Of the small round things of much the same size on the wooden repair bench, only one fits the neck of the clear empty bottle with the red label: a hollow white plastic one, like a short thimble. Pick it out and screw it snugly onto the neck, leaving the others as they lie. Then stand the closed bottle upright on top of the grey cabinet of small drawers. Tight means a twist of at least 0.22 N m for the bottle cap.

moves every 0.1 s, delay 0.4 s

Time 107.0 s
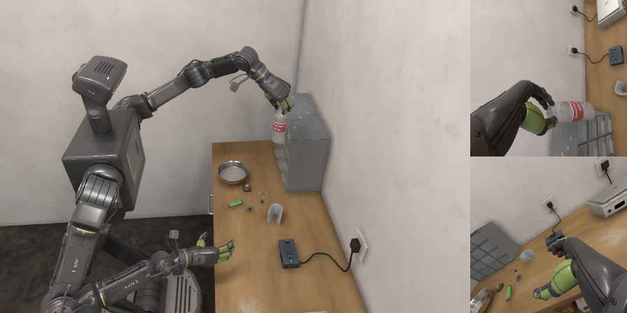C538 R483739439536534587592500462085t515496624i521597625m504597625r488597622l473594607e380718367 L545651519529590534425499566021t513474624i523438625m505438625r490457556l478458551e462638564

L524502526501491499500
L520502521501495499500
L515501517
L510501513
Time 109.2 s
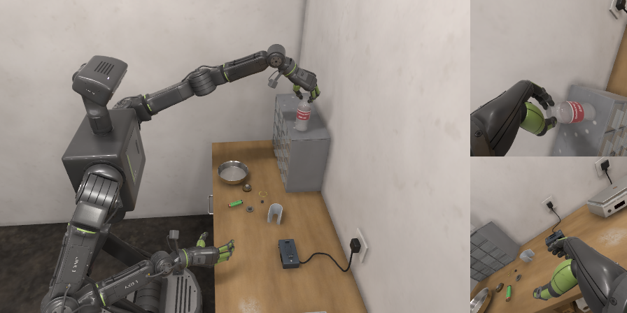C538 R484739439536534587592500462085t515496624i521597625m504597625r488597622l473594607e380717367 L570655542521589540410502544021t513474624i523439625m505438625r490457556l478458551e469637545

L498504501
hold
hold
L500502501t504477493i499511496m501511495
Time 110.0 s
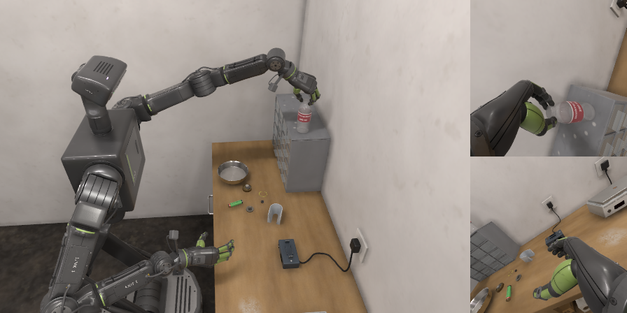C538 R483739439536534587592500462085t515496624i521597625m504597625r488597622l473594607e380718367 L570658542522589540410503544021t513474624i523439625m505438625r490457556l478458551e469640548

L498498501t502514499i500483500m500483500r500502504l500502504
L496490497t502516500i501480500m501480500l500501503
L493481492t502511500i501485500m502485500r500502507l501502506
L485475491500500498500r500500504l500500503
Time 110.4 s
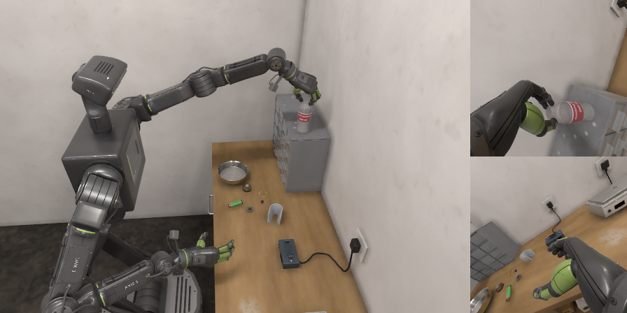C538 R484739439536534587592500462085t515496624i521597625m504597625r488597622l473594607e380718367 L570658542522589540410502544026t513477624i523436625m505435625r490457556l478458551e469639547

L477474494500500495500r500500503l500500503
L470479500500500493500r500500502l500500502e483496547
L466484503500500493500r500500502e479497546
L465489503500500493500r500500502
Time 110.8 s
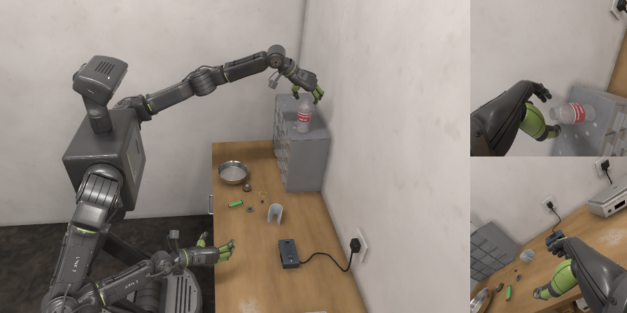C538 R484739439536534587592500462085t515496624i521597625m504597625r488597622l473594607e380717367 L569653539522589540410503544060t515491624i523417625m506416625r490459561l478460555e469638546

L467490502500500492500r500500502l501500501
L471491502500500493500
L476493501500500495500r500501501
L483495500500500497500l500501501
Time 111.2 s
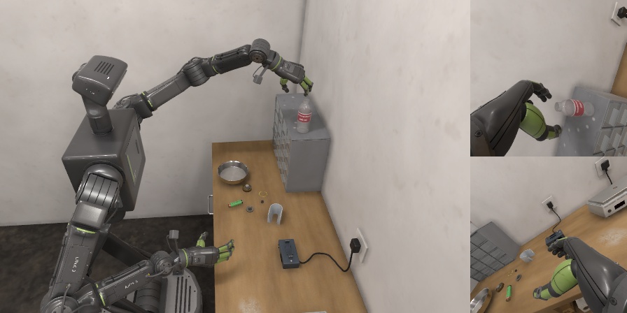C538 R483739439536534587592500462085t515496624i521597625m504597625r488597622l473594607e380717367 L557645539531586541411511544060t515491624i523416625m506416625r490459564l478460558e462636564

hold
L498498501
hold
hold
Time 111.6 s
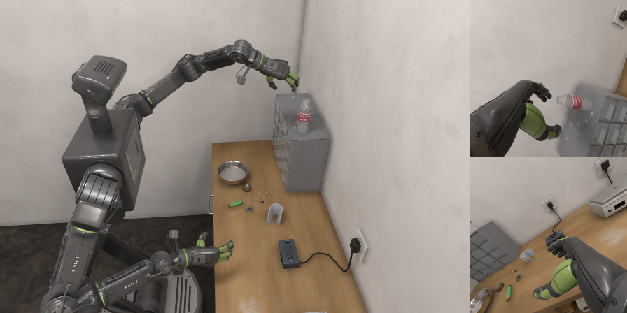C538 R483739439536534587592500462085t515496624i521597625m504597625r488597622l473594607e380717367 L546642540540582541412521544060t515491624i523416625m506416625r490460566l479461559e453637578

hold
hold
L498498500
hold
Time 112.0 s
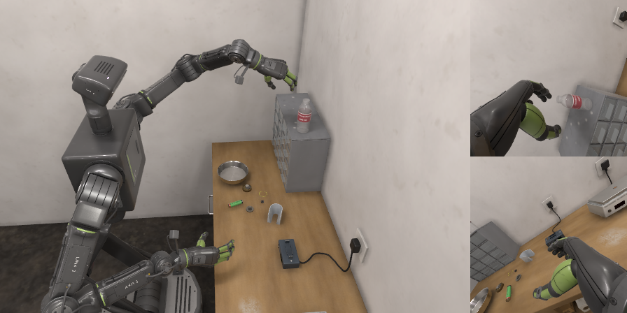C538 R484739439536534587592500462085t515496624i521597625m504597625r488597622l473594607e380717367 L546642540539582541412520543060t515491624i523416625m506416625r490460566l478461560e453637578

hold
hold
hold
hold
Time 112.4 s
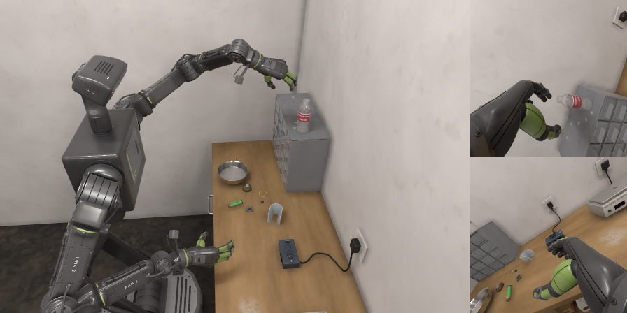C538 R483739439536534587592500462085t515496624i521597625m504597625r488597622l473594607e380717367 L545642540539582541412520544060t515491624i523416625m506416625r490460566l478461560e453637578

hold
hold
hold
hold
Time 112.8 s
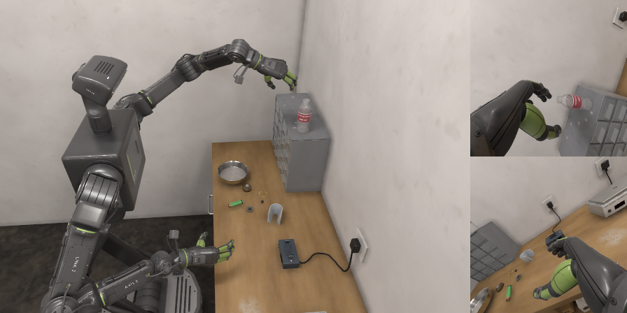C538 R483739439536534587592500462085t515496624i521597625m504597625r488597622l473594607e380717367 L545642540539582541412520544060t515491624i523416625m506416625r490460566l478461560e453637578

done
